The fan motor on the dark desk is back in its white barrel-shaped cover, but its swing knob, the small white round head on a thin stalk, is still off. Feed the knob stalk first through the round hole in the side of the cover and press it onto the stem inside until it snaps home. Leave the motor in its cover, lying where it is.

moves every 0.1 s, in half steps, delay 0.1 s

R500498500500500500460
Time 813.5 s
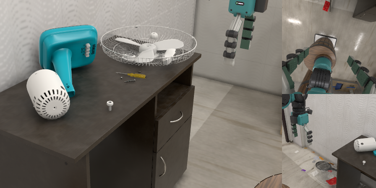C527 R557585472500600500549500587116

R490498510500502500460
R474500529500506500460
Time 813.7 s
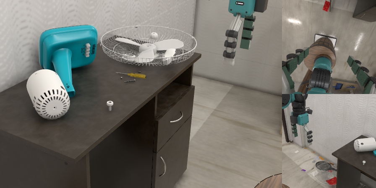C527 R556585472500600500549500587116

R455504552500510500500
R437506569500512500460
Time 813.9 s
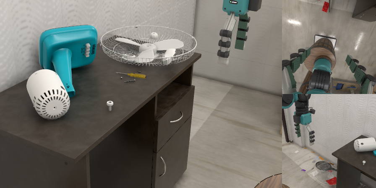C527 R553585476500600500552500586103

R429510577500514500460
R426516581502516500469
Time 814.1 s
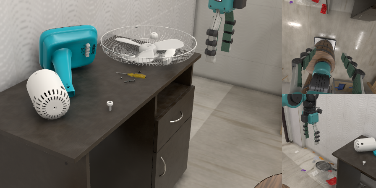C527 R546586484500600499556500583076

R426522581502516500500
R429526579502514500500
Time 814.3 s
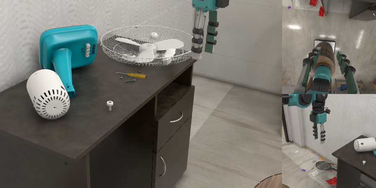C527 R538589493500600499561500579052

R429530577502514500500
R431534578502516500500
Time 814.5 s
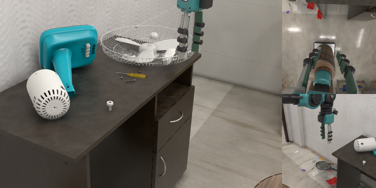C527 R530592501501600499565500576052

R431538576502516502500
R432542574502514502500
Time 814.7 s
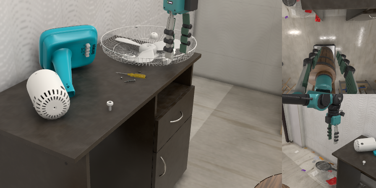C527 R522596510501600500569500572052

R434544572502514500500
R434548572500514500500
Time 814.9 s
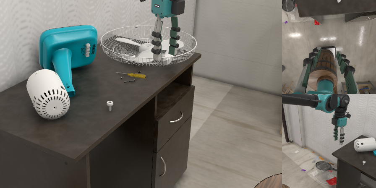C527 R515601518500600500573500569052

R436550571500516500500
R437554569502516500500
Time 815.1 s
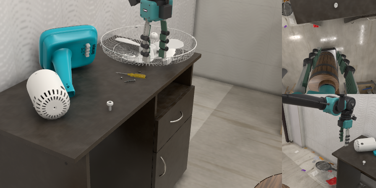C527 R508606526501600499576500564052

R439558567502514502500
R439560567502514502500
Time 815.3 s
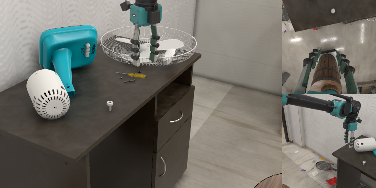C527 R501613533501600500580500560052

R442562566502516500500
R442564562502516500500
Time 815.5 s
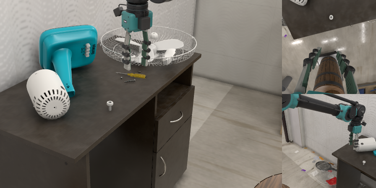C527 R495620540500600500583500555052

R445568560500514500500
R447572559500514500500
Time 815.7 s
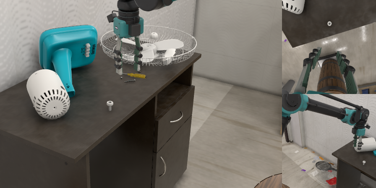C527 R489627547501600500586500550052

R448576557502514502500
R450576553502514502500
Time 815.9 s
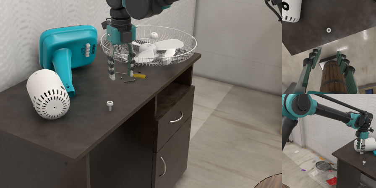C527 R483635553501600499589500546052

R458574546502512500500
R466566538
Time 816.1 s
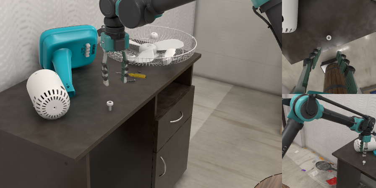C527 R477644559500600499591500541052

R474550527
R484536517
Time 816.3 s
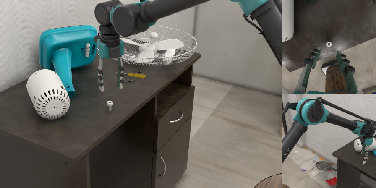C527 R474651563501600500592500540052

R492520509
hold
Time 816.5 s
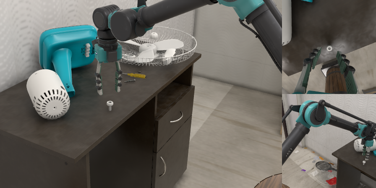C527 R472655565501600500592500540052

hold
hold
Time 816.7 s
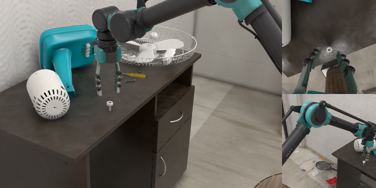C527 R472655565500600500592500540052

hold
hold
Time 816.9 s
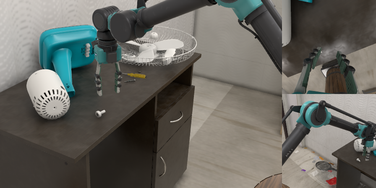C527 R472655565500600500592500540052

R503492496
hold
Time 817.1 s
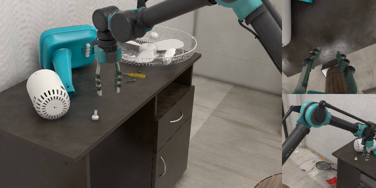C527 R472655565500600500592500540052

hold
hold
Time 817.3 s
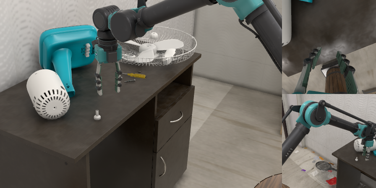C527 R472655565500600500592500540052

hold
R499494496494506501500
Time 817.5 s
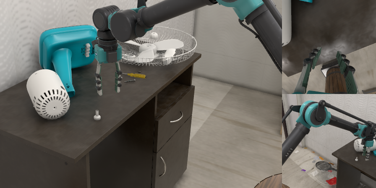C527 R472655565500600500592500540052

R499492494487514502500
R498492491481520502500
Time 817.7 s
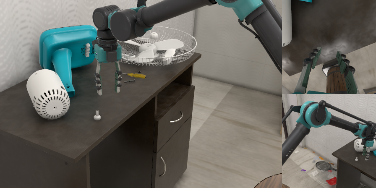C527 R472654564500600497593501537052

R497494487477524501500
R497498487473528501500
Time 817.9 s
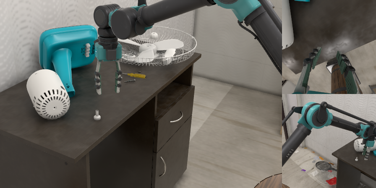C527 R472654564499599490595504529052

R496500489473528501500
R498500489473528503500
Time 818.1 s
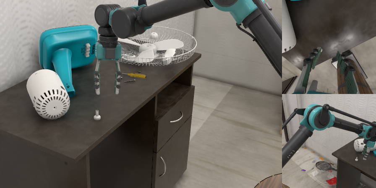C527 R471654562497598480598506519052

R496502489475528503500
R496504489475528501500
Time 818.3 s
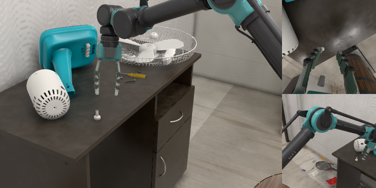C527 R471655561494596471599509508052

R496504491473528501500
R498504491473528503500
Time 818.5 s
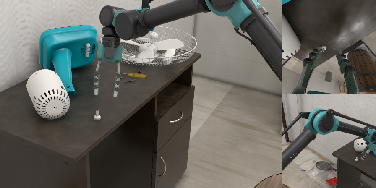C527 R470656560490593464600509496052

R498504491475528503500
R500504492475526501500
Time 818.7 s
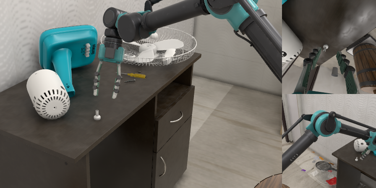C527 R470656560485589456598509485052

R498504491473526501500
R497506493473528503500
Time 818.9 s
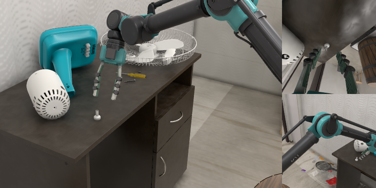C527 R470657559481584450597507475052

R497504493475528503500
R497504495477524501500
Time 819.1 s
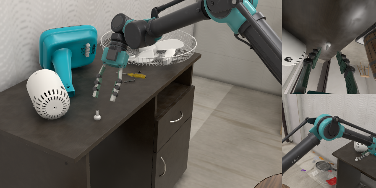C527 R469658559474579444593505464052

R499504496482520500500
R499502496485514501500
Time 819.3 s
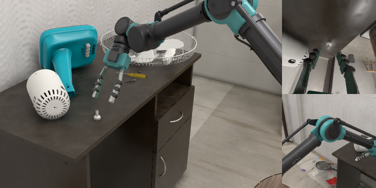C527 R469659558469574440590502456052

R499500494492510500500
R501500496496504501500
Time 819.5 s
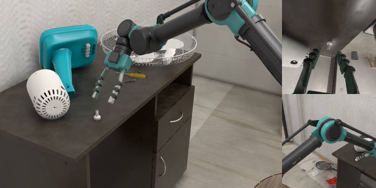C527 R469660558466571438588500452052

hold
hold
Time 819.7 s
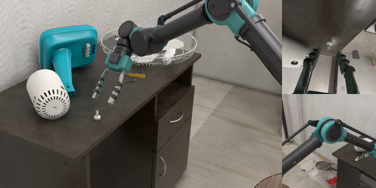C527 R469660558465570438587500451052

hold
R492508488500500500484
R488520477
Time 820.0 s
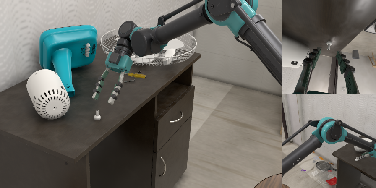C527 R469660558465570438587500451052

R485524472
R487522475
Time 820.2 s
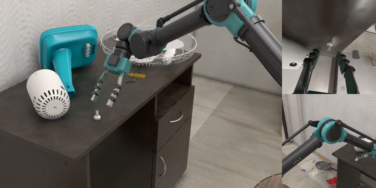C527 R468662556465570438587500451052

R488518479
R493514482
